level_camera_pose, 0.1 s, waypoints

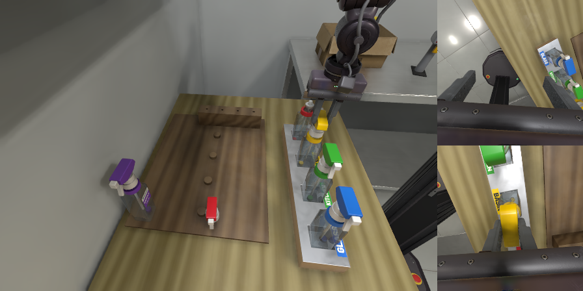R 261 354 450, 0 100 0, -97 0 22, 24. L 363 176 52, 0 100 0, -74 0 67, 110. Base. Camera 562, -1 70 71, 100 2 0
R565588363500600500403500522024 L591544263500600500426500567110 B500500500

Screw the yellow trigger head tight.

R565589362500600500406500533000
